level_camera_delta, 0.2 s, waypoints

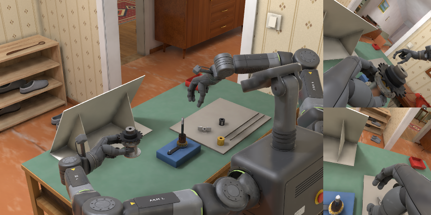R 136 777 1433, -18 98 -9, -43 1 90, 38, tips 14 20 124, 24 73 125, 7 74 125, -10 40 66, -22 39 60. L -110 768 1108, 95 15 26, 26 0 -97, 34, tips 14 -23 124, 23 -71 126, 4 -71 125, -10 -43 56, -22 -42 51. Base. Camera 991, 0 49 87, 100 0 0

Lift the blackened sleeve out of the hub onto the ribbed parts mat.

R466503462498497506499t500501500i500499500r500500499l500500500 L500498500500500500485t506463485i499520495m500517494r500500500l501500500 B500500500
